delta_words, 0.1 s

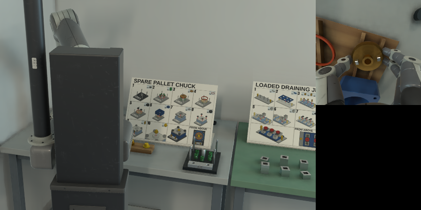R -413 788 1883, -2 100 0, -100 -2 0, 83, tips 0 -56 176, 30 46 178, 0 50 178, -30 112 167. Base. Camera 1575, 1 34 94, 100 -3 0

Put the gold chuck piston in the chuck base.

R right 14 up 18 near 6 tipaway 0 close 14t500521498i500483498m500482498r500492505 B500500500
